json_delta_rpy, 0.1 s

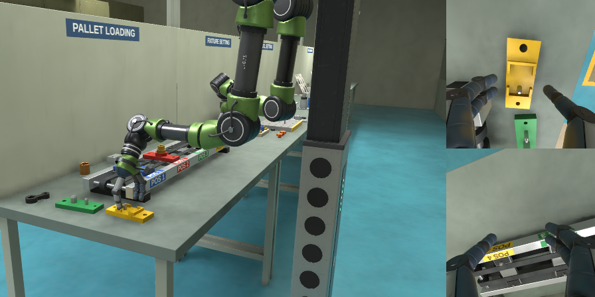R 398 -438 166, 0 0 -100, 21 98 0, 80, tips 0 -49 145, 12 48 147, -12 48 147. L 451 271 53, 0 0 -100, 6 100 0, 75, tips 0 46 145, 12 -46 147, -12 -45 146. Base. Camera -255 1230 525, 36 -90 -24, -92 -38 3

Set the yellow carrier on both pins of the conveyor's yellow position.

{"right": {"grip": 0.64}, "left": {"position": {"x": 0.0, "y": 0.3, "z": -8.4}, "grip": 0.52, "thumb": {"thumb_x": 0.0, "thumb_y": -3.8, "thumb_z": 0.0}, "index": {"index_x": 0.0, "index_y": 3.0, "index_z": 0.0}, "middle": {"middle_x": 0.0, "middle_y": 2.7, "middle_z": 0.0}}}
